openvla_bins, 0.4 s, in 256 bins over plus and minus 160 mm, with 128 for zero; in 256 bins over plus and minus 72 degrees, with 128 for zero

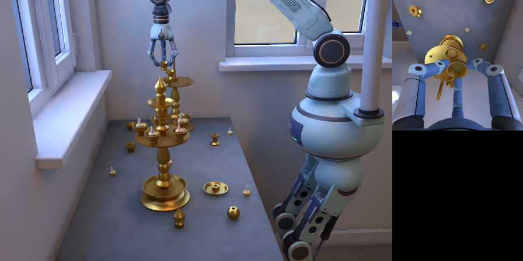R -125 -265 1521, 1 91 41, -89 -18 42, 36, tips 0 -27 146, 21 13 146, -23 14 146. Base. Camera 648, -1 -92 -39

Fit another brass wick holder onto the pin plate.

111 143 174 128 126 127 38 128 128 128 129 127 128 128 128 128 128 128 128
